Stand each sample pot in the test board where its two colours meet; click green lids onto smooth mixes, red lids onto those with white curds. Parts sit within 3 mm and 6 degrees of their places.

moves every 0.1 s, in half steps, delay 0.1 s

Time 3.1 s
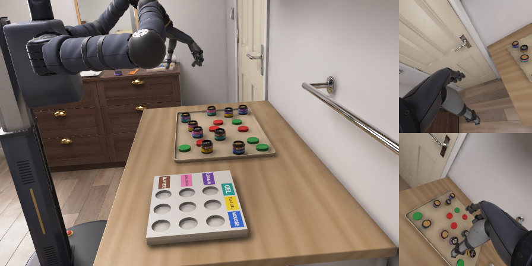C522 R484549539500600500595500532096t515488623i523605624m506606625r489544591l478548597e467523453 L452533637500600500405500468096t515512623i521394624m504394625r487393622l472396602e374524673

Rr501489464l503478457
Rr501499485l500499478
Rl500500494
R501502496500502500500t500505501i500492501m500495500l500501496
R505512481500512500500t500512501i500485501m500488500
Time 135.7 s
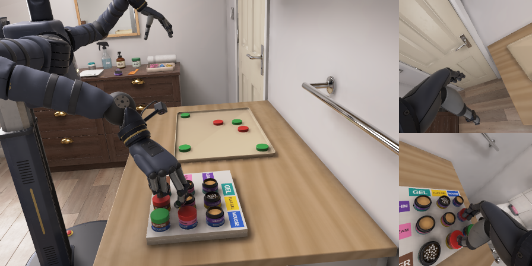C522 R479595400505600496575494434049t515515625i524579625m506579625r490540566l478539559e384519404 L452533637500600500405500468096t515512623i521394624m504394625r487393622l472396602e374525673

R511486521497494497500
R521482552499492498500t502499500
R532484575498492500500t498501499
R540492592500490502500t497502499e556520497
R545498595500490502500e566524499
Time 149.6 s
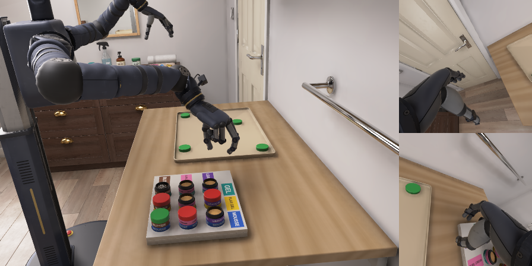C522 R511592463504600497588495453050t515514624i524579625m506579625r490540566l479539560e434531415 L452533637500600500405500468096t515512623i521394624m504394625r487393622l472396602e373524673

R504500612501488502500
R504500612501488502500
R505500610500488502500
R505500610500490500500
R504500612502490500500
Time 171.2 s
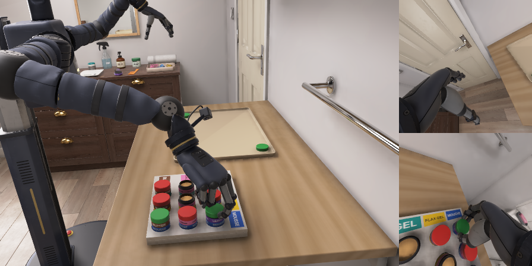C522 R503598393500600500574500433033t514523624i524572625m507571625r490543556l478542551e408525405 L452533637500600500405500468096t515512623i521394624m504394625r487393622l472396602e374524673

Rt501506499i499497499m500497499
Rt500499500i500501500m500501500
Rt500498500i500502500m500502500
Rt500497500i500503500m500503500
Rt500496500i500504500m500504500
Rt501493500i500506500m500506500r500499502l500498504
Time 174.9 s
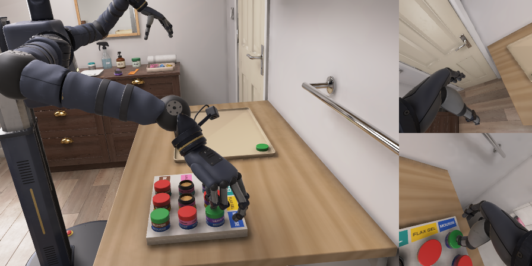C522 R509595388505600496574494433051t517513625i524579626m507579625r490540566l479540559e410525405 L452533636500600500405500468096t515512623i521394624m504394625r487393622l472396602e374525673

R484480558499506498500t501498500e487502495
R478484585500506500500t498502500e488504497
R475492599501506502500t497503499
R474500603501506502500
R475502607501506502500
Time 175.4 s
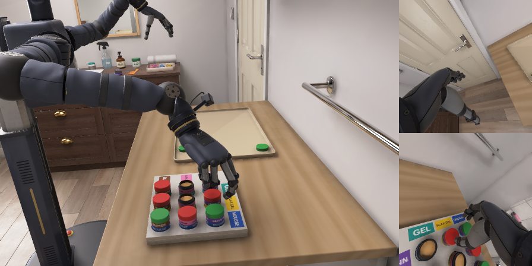C522 R504592407505600495571493430050t516514625i524579626m507579625r490540566l479540559e408526405 L452533637500600500405500468096t515512623i521394624m504394625r487393622l472396602e374525673

R474500609501506502500
R472500611501506502500
R472502611501506502500
R472502609503506503500
R473502607503504503500
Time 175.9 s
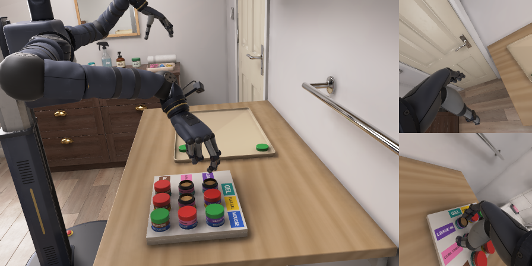C522 R497592437504600496566494425050t515514624i524579626m507579625r490540566l479540559e418528408 L452533637500600500405500468096t515512623i521394624m504394625r487393622l472396602e374524673

R473500607501504502500
R474500609501506502500
R474502609501506502500e581516540
R474502609501506502500
R473502607501506502500
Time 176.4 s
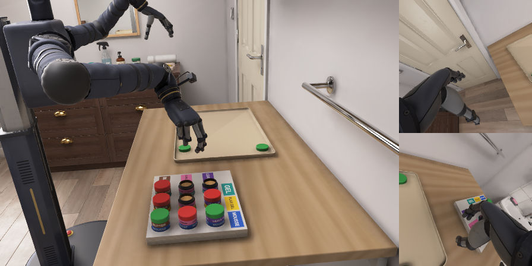C522 R488592469503600498562496422050t515514624i524579626m507579625r490540566l479540559e438532418 L452533637500600500405500468096t515512623i521394624m504394625r487393622l472396602e374524673

R471508604503506505500
R475516597503506503500
R480526584501506502500e564522568
R487534555501504502500e543508551
R494534527501504502500e525498533
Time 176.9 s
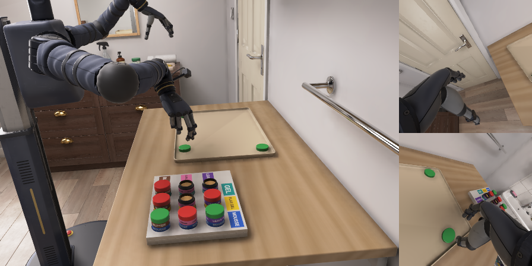C522 R482598492501600499558499418050t515514624i524579626m507579625r490540566l479540559e456538435 L452533637500600500405500468096t515512623i521394624m504394625r487393622l472396602e374524673

R496522509e511494513
hold
hold
hold
R502516499
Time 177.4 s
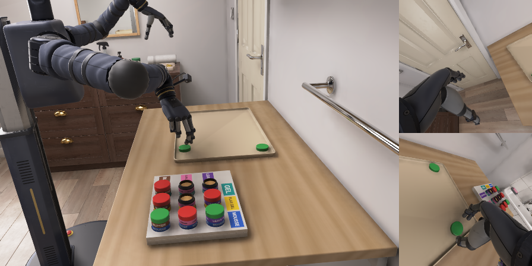C522 R482600494500600500557500418050t515514624i524579626m507579625r490540566l479540559e457537437 L452533637500600500405500468096t515512623i521394624m504394625r487393622l472396602e374525673

R502530499
R500532498
R500528500
R500522500
R500514500
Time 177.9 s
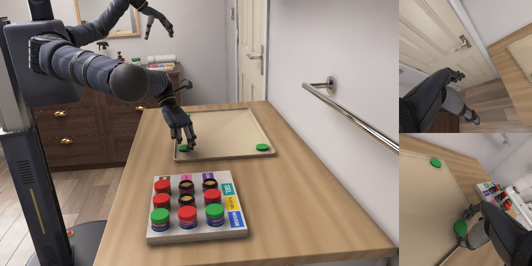C522 R482607493500600500557500418050t515514624i524579626m507579625r490540566l479540559e457540438 L452533637500600500405500468096t515512623i521394624m504394625r487393622l472396602e374525673

hold
hold
hold
Rt500504500i500496499m499496500
Rt500510500i500495499m499490500
Rt500505500i500495500m500496500
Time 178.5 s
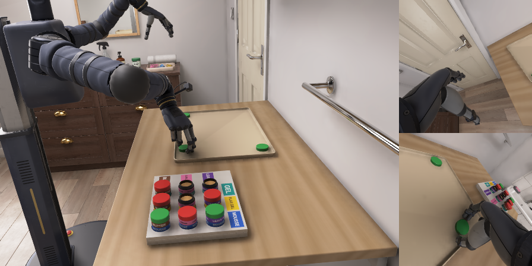C522 R482608494500600500557500418044t515516624i524576625m506575625r490540566l479540559e457540438 L452533637500600500405500468096t515512623i521394624m504394625r487393622l472396602e374525673

R500502498500502500500t500505500i500496500m500496500
Rt500505500i500496501m500497501
Ri500496500m500497500
Rt500506500m500498500
Rt500507499i500496499m500497499
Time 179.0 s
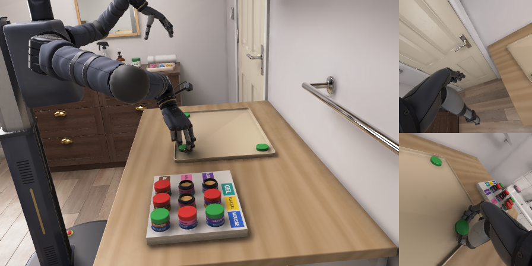C522 R482608493500600500556500417037t515519625i524571626m506570625r490540566l479540559e457540438 L452533637500600500405500468096t515512623i521394624m504394625r487393622l472396602e374525673

Rt501520495i499491498m500491497r500501498l500500499
Rt503531490i498486496m500486495r500500497l500500497
R500500498t503530491r500500497
R500484498500498500500t503527492i498486496r500500497l501500498
R499462496t502524494i499487497m499487496r500500497l501501498
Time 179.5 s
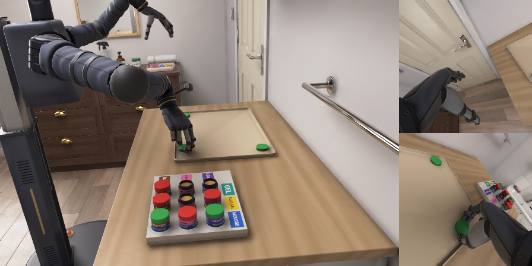C522 R482607493500600500557500418032t515522624i524570625m507569625r490540562l479540556e457540437 L452533637500600500405500468096t515512623i521394624m504394625r487393622l472396602e374525673

R499440485500496500500t502521495i499489498m499490497r500500497l501501498
R501432469500494500500t501518496i499491498m500491497r500500497l500500498
R502440447500494500500t501514497i499493498m500493498r500501497l500500498
R505456425500494500500t501510498i499494499m500495499l500500498
R505474409500492500500t501509498i499495499m500496499r500501498l500501498
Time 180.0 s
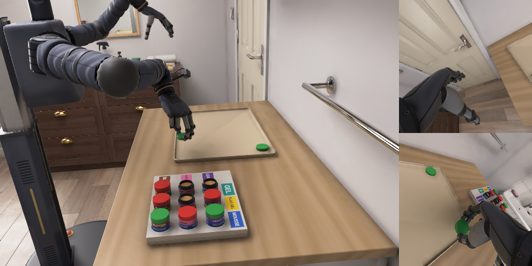C522 R483592482500600500561500421033t515521624i524570625m506569625r490541558l479540553e447532425 L452533637500600500405500468096t515512623i521394624m504394625r487393622l472396602e374525673

R505488399500492500500
R505496392498494500500t501511498i499494499m500494498r499501499
R507498393498494500500t501516497i499492498m500492497l500501499
R507500393500494498500t502519496i498490498m500491497r500501499
R507500393500494498500r500502499
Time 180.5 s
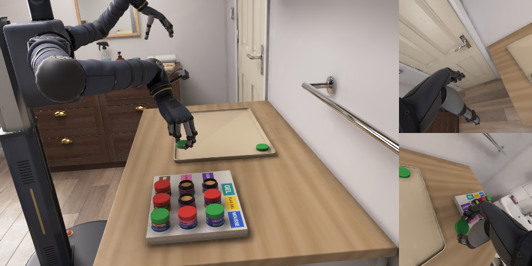C522 R485590457500600500565500424033t515521624i524570625m506569625r490542557l478542551e420529408 L452533637500600500405500468096t515512623i521394624m504394625r487393622l472396602e374525673

R505500392500494500500
R504500394500494500500t501518496i499491498e419494479
R506500395500494500500e425498486
R506500395500494498500t501516497i499492498m500492498e434498491
R506502395499492498500m500493498
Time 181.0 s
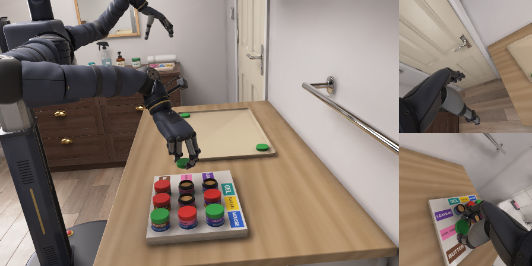C522 R486591427499600501570501428033t515521624i524570626m506569625r490543556l478542551e399527404 L452533637500600500405500468096t515512623i521394624m504394625r487393622l472396602e374524673

R507504401498492500500t501515497
R503508425500494500500t501514497i499493498
R503508451500494498500m500494498
R502506476t501513498
Rt501514498
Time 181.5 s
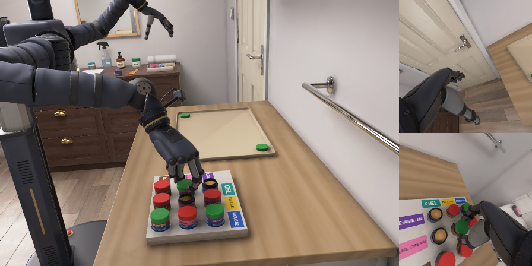C522 R488592407500600501574500433033t515521624i524570625m506569625r490543556l478542551e392525403 L452533637500600500405500468096t515512623i521394624m504394625r487393622l472396602e373524673

Rt501515497m500493498
R500500502
hold
hold
R500510500t501513498m500494498
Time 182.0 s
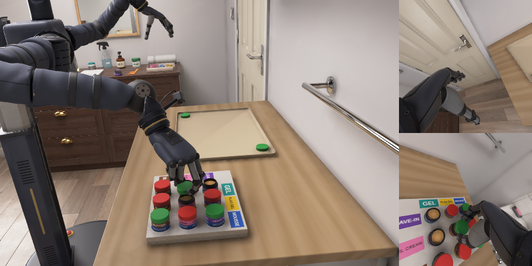C522 R488593407500600500574500433033t515521625i524570625m506569626r490543556l478542551e392525403 L452533637500600500405500468096t515512623i521394624m504394625r487393622l472396602e373524673

R499520498i499494499
R499522498
R500516498
R500512500t501512498
R500510500t501511498i499494499m500495498
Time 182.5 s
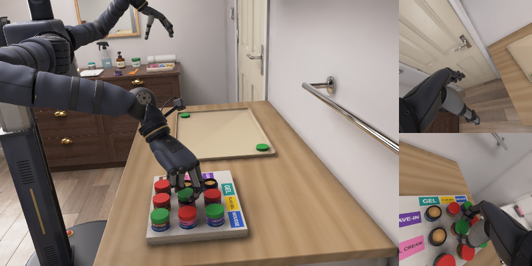C522 R488597406500600500574500433034t515521625i524570625m506569625r490543556l478542551e394525403 L452533637500600500405500468096t515512623i521394624m504394625r487393622l472396602e373524673

R500508500t501510498i499495499
R500506500
hold
Rt501513497i499493498m500494498
Rt501516497m500493498
Rt501517496i499492498
Rt501514497i499493499m500494498
Rt500505500i500498500m500498500
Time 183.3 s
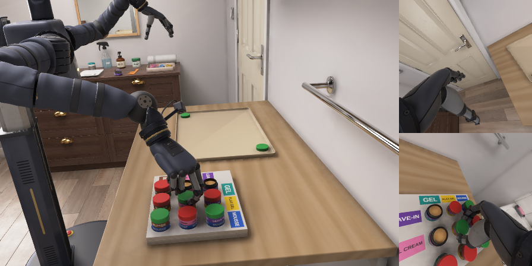C522 R488598406500600500574500433033t515521624i524570625m507569625r490543556l478542551e394525403 L452533637500600500405500468096t515512623i521394624m504394625r487393622l472396602e373524673

Rt500499500i500501500m500501500
Rt500497500i500502500m500502500
Rt500497500i500503500m500503500
Rt500496500i500504500m500504500
Rt500495500i500507500m500508500r500498503l500498504
Rt500497500r500499503l500499503
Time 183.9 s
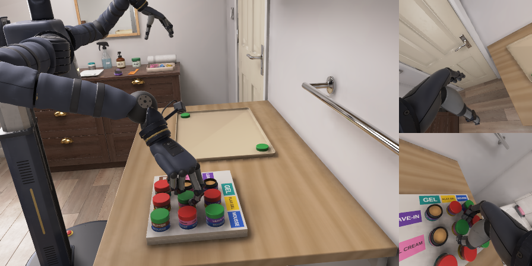C522 R488598406500600500574500433043t515516625i524574625m507573625r490543556l478542551e394525403 L452533637500600500405500468096t515512623i521394624m504394625r487393622l472396602e373524673

Rr500498506l501498505
Rr500499504l500500503
Rl500500503
Rr500500502l500500502
Rr500500502
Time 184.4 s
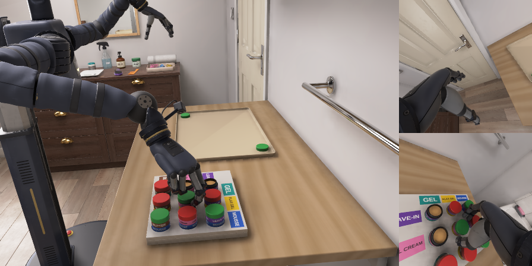C522 R488598406500600500574500433050t515514625i524579625m507579625r490541563l478540557e394525403 L452533637500600500405500468096t515512623i521394624m504394625r487393622l472396602e373524673

R500496500r500500502l501500501e498508500
R500490500r500500502l501500501
R500484500
R501480496l500499501
R511482488497500497500r500499501
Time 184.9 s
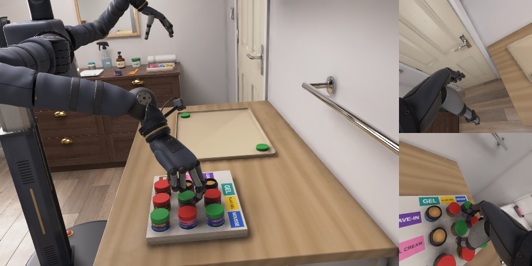C522 R488595406500600500574500433050t515514625i524579625m507579625r490541565l479540559e393526403 L452533637500600500405500468096t515512623i521394624m504394625r487393622l472396602e373524673

R521486482493500494500
R525494481491500494500
R523500483494500492500
R513506489
R505508495
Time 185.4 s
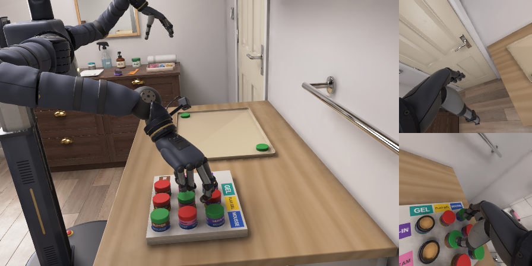C522 R493594402506600495574493433050t515514625i524579625m507579625r490540566l478539559e396526403 L452533637500600500405500468096t515512623i521394624m504394625r487393622l472396602e373524673

R500508498498500500500
R500510500
R500514502t500501500
R500522500
R499532498
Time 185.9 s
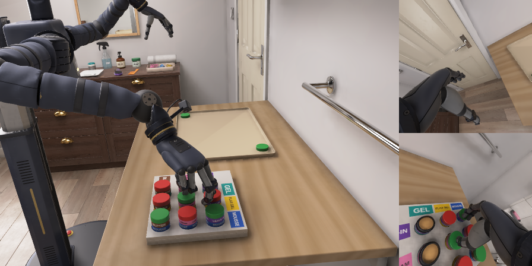C522 R493595402506600495574492433049t514515624i524579625m507579625r490540566l478539559e397526403 L451533637500600500405500468096t515512623i521394624m504394625r487393622l472396602e373524673

R499540496
R499540496
Rt503498501
hold
Rt504496502
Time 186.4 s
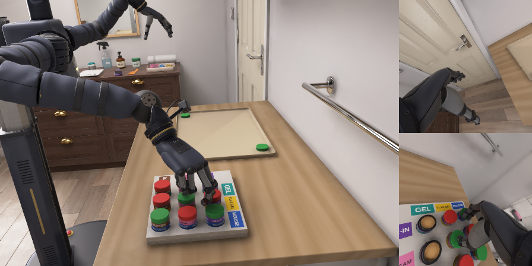C522 R493596402506600496574493434047t513517623i524579625m507579625r490540566l478539559e397525403 L451533638500600500405500468096t515512623i521394624m504394625r487393622l472396602e373524673

R501536494t503498501m500499500
R501520494t503506500i499496499m500496499r500500499
R501502496496500499500t503518498i499490499m499490498r500500497l501500498e490504500
R503490507497492497500t503528494i498485498m499486496e486504499
R500480527497484497500t500495501i500502501m500502501r500500501l500500501e486502499
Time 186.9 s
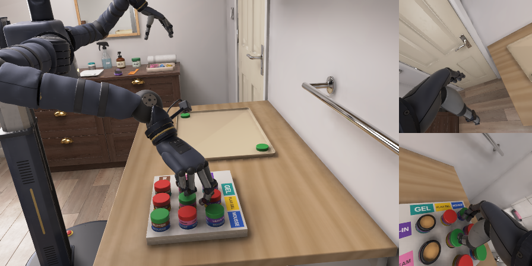C522 R494596402505600496576493435021t516533622i523569624m506569623r490540564l479539558e396526403 L452533637500600500405500468096t515512623i521394624m504394625r487393622l472396602e374525673

R494478562498480500500t499484503e492498500
R491486592498476500500i501508501
R493494607500474502500
R494500612501476502500
R492502611500476502500e525506500
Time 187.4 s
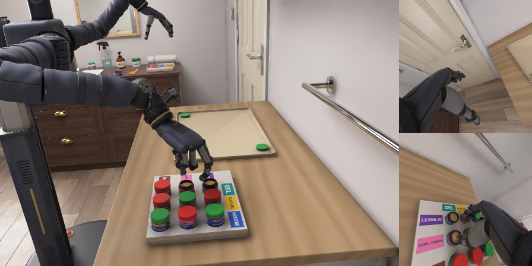C522 R492592426506600496588493453044t515517625i524576625m506576625r490540566l478539560e397525403 L452533637500600500405500468096t515512623i521394624m504394625r487393622l472396602e373524673

R490500613500476502500
R489498615501474502500
R491500615501474502500
R492502611501476502500
R492502611501476502500
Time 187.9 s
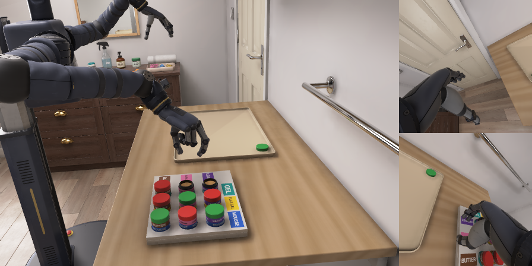C522 R489592457505600497597495475044t515517625i524576625m506576625r490540566l478539560e410527405 L452533637500600500405500468096t515512623i521394624m504394625r487393622l472396602e374524673

R492502613500476502500
R492500613500474500500
R492498613502474500500
R492500613501476502500
R492502613500476502500e592512553
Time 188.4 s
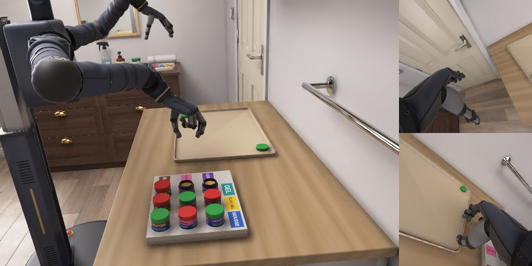C522 R486592491504600498600496500044t515517625i524576625m506576625r490540566l478539560e432531414 L452533637500600500405500468096t515512623i521394624m504394625r487393622l472396602e374524673

R492502613500476502500e591504558
R492498613500476502500
R492500613500474502500
R490500613501474502500
R490500611501476502500
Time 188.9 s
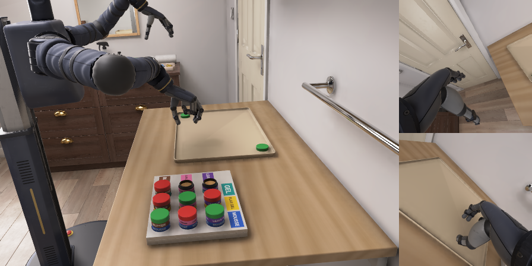C522 R484592519503600499598498522044t515517625i524576625m506576625r490540566l478539560e455533434 L452533637500600500405500468096t515512623i521394624m504394625r487393622l472396602e374525673

R492500611502476500500
R492500613502476500500
R492500613500476502500
R490500613500474502500
R492500613502474500500e532498592
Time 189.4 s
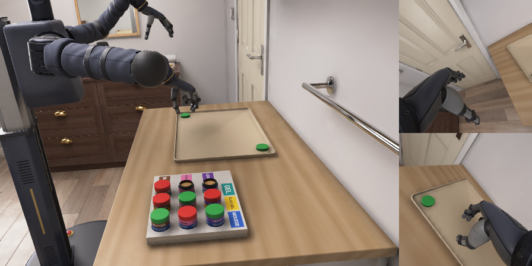C522 R481593553501600499589500546044t515517625i524576625m506576625r490540566l478539560e469535459 L452533637500600500405500468096t515512623i521394624m504394625r487393622l472396602e374525673

R492504611502476500500
R493514601502476500500
R492526586502476500500
R495534556502476500500
R497536528501476502500
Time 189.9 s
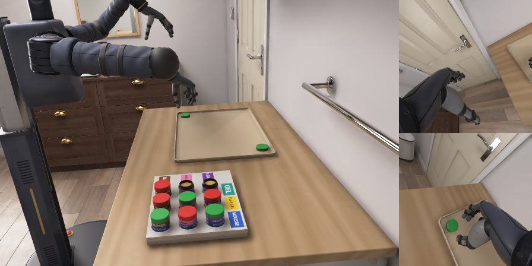C522 R479598576500600499576500565044t515517625i524576625m506576625r490540566l478539560e473538480 L452533637500600500405500468096t515512623i521394624m504394625r487393622l472396602e373524673

R500524508
hold
R500500498500500498500
hold
hold
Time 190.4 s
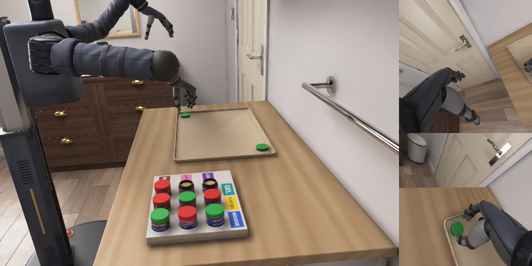C522 R479601576500600500574500568044t515517625i524576625m506576625r490540566l478539560e473539480 L452533637500600500405500468096t515512623i521394624m504394625r487393622l472396602e373524673

R500516498
R500530498
R500532498
R500528500
R500520500
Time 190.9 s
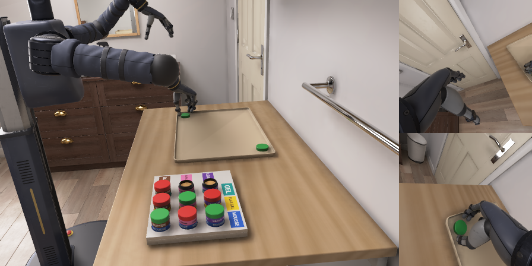C522 R479607576500600500574500568044t515517625i524576625m506576625r490540566l478539560e472543480 L452533637500600500405500468096t515512623i521394624m504394625r487393622l472396602e373524673

R498514500
hold
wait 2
Rt500506500i500496500m500496500
Ri500495500m500495500
Ri500495500m500495500
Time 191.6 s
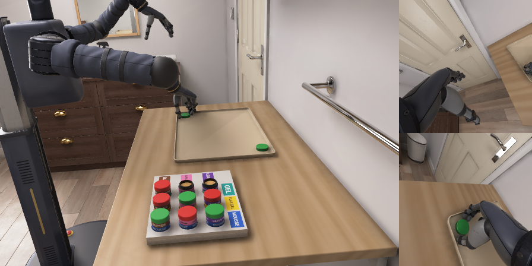C522 R479608576500600500574500568040t514518625i524573625m506573625r490540566l478539560e472543480 L452533637500600500405500468096t515512623i521394624m504394625r487393622l472396602e373524673

Rt501509498i500497499m500497499
Rt503527493i499489497m500489496r500501498l501500498
Rt505541485i498481495m499482493r500500497
R502500500t505542483i498479494m499480492r500500497l501500497
R502482499500504500500r500500497
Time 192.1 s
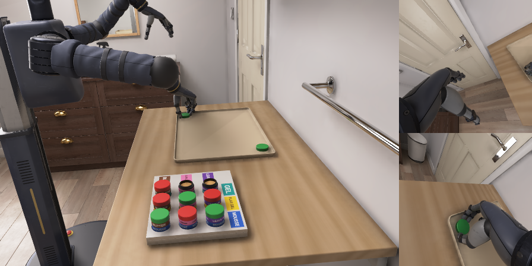C522 R479608576500600500574500568032t515523624i524570625m506570625r490540564l479539558e472543480 L452533637500600500405500468096t515512623i521394624m504394625r487393622l472396602e373524673

R501458496500508500500t504536486i497481494m500482493r500500497l501500497
R500438484500516500500t503530490i497485496m500486495r500500497
R500430465500524500500t502523493i498488497m500489496r500500497l500500498
R502440439500526500500t501518496i499491498m500492498r500501497l500500498
R505456417500526500500t500513497i499493499m501494499l500500498
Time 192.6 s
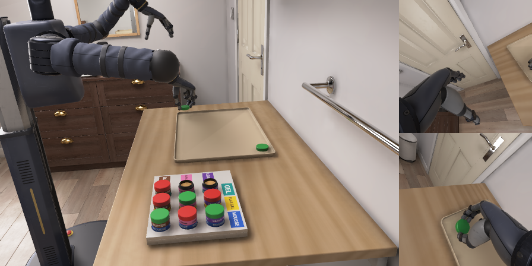C522 R480594568500600500584500555033t515523624i524571625m506571625r490540559l479539554e473536475 L452533637500600500405500468096t515512623i521394624m504394625r487393622l472396602e373524673

R505476400500528500500t500511498i499495499m501495499r500501498l500501498
R505490390500528500500t500510498
R504498386500528502500t501513498i499493499m500493498r499501499l500501499
R504502386498526501500t501518496i498491498m500491497l500501499
R504502386498526500500t502520495i498490498r499501499
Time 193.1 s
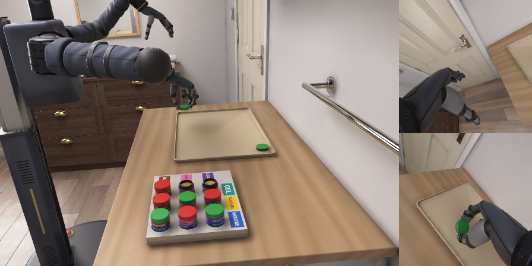C522 R481590542500600501594500533034t514522624i524571625m507571625r490541557l479540552e465534450 L452533637500600500405500468096t515512623i521394624m504394625r487393622l472396602e373524673

R506500386498528500500t502519495r500502499l500501499
R506500388500528502500t502518496i499491498
R504500388500526502500
R504500388498526500500
R504500388498528500500t501517496
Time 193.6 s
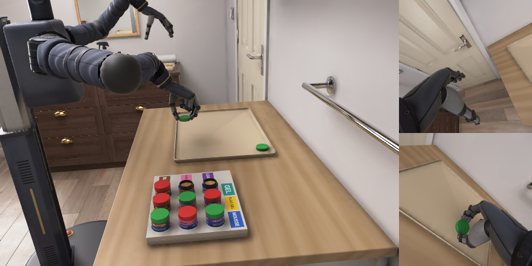C522 R483590508500600500600500506033t515523624i524571625m507571625r490543556l478542551e448532426 L452533637500600500405500468096t515512623i521394624m504394625r487393622l472396602e373524673

R506500388500528500500t501516496
R506500388500526500500m499492497
R504500388498526500500i499492498
R504500386498528501500t501517496i499491498
R506500386500528502500t501519496m500492498
